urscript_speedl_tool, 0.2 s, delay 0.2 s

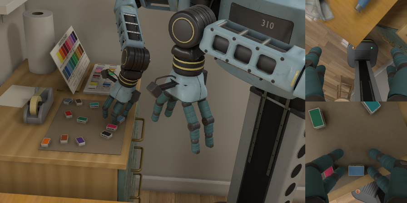R -84 621 999, -27 95 15, 49 0 87, 41, tips 19 -28 131, 19 28 131, -19 29 131, -19 -29 131. L 84 420 630, 0 100 0, -59 0 81, 112, tips 19 66 131, 19 -66 131, -19 -66 131, -19 66 131. Base. Camera 1446, 3 49 87, 100 -6 0

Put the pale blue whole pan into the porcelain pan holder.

speedl(in_tool([0.000, 0.000, 0.000, 0.00, 0.00, 0.00]), a=5) # right
rq_move(184) # right
set_thumb([0.000, 0.026, 0.000]) # right
set_index([0.000, -0.026, 0.000]) # right
set_middle([0.000, -0.050, -0.002]) # right
set_ring([0.000, 0.025, 0.000]) # right
speedl(in_tool([0.000, 0.000, 0.000, 0.00, 0.00, 0.00]), a=5) # left
rq_move(0) # left
set_thumb([0.000, 0.000, 0.000]) # left
set_index([0.000, 0.000, 0.000]) # left
set_middle([0.000, 0.000, 0.000]) # left
set_ring([0.000, 0.000, 0.000]) # left
set_base([0.000, 0.000, 0.00])
